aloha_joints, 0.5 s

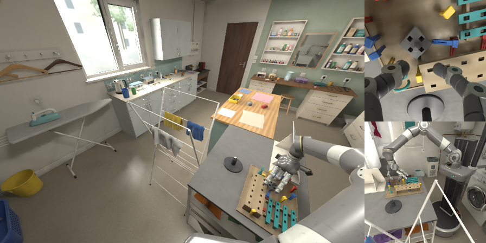R joints 65 51 41 86 -55 73 -173, 534 -370 1003, -6 6 -100, -73 68 8, 37, tips 0 -38 176, 30 125 157, 0 23 178, -30 124 157. Torso joints 854. Base. Camera 27 169 1739, 80 12 -58, 14 -99 0
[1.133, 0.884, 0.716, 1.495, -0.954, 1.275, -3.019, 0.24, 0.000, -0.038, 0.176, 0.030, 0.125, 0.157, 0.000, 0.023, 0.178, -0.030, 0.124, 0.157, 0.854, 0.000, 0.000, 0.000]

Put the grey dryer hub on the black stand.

[1.210, 1.029, 0.857, 1.439, -1.164, 1.334, -3.006, 0.12, 0.000, -0.022, 0.175, 0.030, 0.123, 0.158, 0.000, 0.015, 0.176, -0.030, 0.124, 0.157, 0.853, 0.000, 0.000, 0.000]
